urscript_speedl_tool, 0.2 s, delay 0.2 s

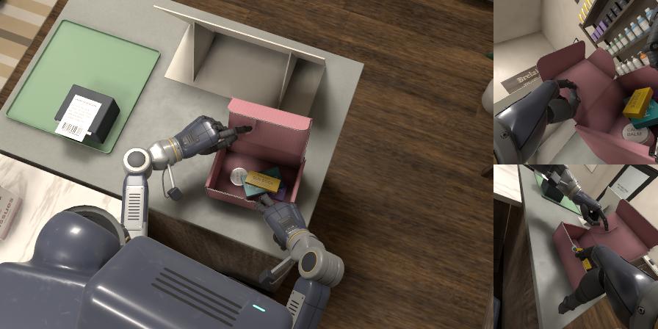R 64 1134 254, -9 98 16, -47 -18 87, 96, tips 15 -12 123, 24 105 124, 6 106 125, -10 40 66, -22 39 60. L -39 1107 465, 62 71 33, -63 71 -33, 0, tips 33 -78 94, 31 -111 121, 5 -40 64, -10 -38 59, -22 -38 55. Base. Camera 2096, 0 94 34, 100 0 0

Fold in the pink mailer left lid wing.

speedl(in_tool([-0.001, 0.001, 0.001, 0.00, 0.00, 0.00]), a=5) # right
rq_move(21) # right
set_thumb([0.000, 0.000, 0.000]) # right
set_index([0.000, 0.000, 0.000]) # right
set_middle([0.000, 0.000, 0.000]) # right
set_ring([0.000, 0.000, 0.000]) # right
set_little([0.000, 0.000, 0.000]) # right
speedl(in_tool([0.076, 0.081, -0.125, -0.05, 0.11, 0.14]), a=5) # left
rq_move(255) # left
set_thumb([0.000, 0.000, 0.000]) # left
set_index([-0.005, 0.001, 0.002]) # left
set_middle([0.000, 0.000, 0.000]) # left
set_ring([0.000, 0.000, 0.000]) # left
set_little([0.000, 0.000, 0.000]) # left
set_base([0.000, 0.000, 0.00])
